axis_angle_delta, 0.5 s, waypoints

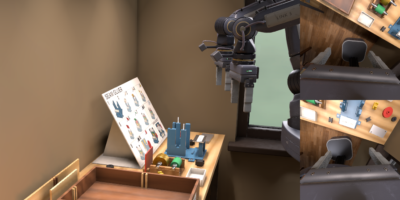R 382 -225 283, 0 0 -100, 0 -100 0, 110. L 427 116 287, 0 0 -100, 0 -100 0, 110. Base. Camera 835 1279 552, -11 -97 -21, -99 11 2

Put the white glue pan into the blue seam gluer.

right position: 0.4 0.1 -0.1; rotation: -0.35 0.91 -0.21 0.1
left position: 0.4 0.1 -0.2; rotation: -0.35 0.91 0.21 0.1
base: 10.7 2.0 -10.5
